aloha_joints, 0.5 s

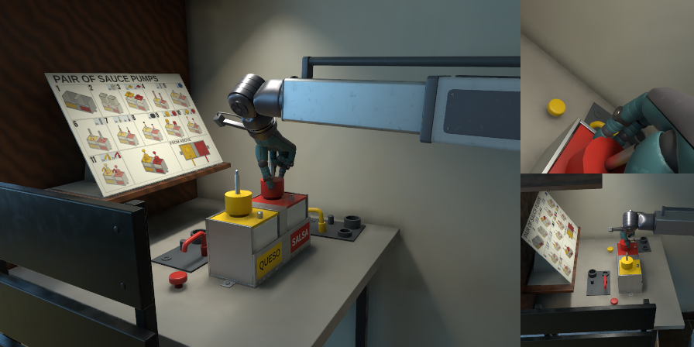R joints 11 93 225 -37 -90 86, 745 -248 165, 2 -1 -100, -13 -99 0, 42, tips -2 17 120, 27 72 123, 7 76 123, -8 28 65, -17 31 56. Torso joints 705. Base. Camera 386 603 388, 40 -89 -22, -91 -41 -3
[0.194, 1.627, 0.225, -0.645, -1.564, 1.497, 0.45, -0.002, 0.017, 0.120, 0.027, 0.072, 0.123, 0.007, 0.076, 0.123, -0.008, 0.028, 0.065, -0.017, 0.031, 0.056, 0.705, 0.000, 0.000, 0.000]

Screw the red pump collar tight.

[0.214, 1.631, 0.191, -0.593, -1.364, 1.204, 0.32, 0.026, 0.049, 0.111, 0.021, 0.053, 0.118, 0.005, 0.060, 0.117, -0.008, 0.028, 0.064, -0.016, 0.031, 0.058, 0.705, 0.000, 0.000, 0.000]
